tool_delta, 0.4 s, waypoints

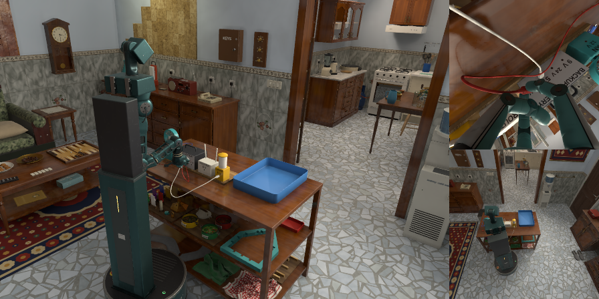R -252 952 1971, 12 71 69, 2 -70 71, 20, tips 0 30 106, 10 6 149, -12 7 150. Base. Camera 1040, 1 39 92, 100 -3 0

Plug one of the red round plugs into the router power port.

R429463511509466546502t500500500i477486482m523486482 B500500500
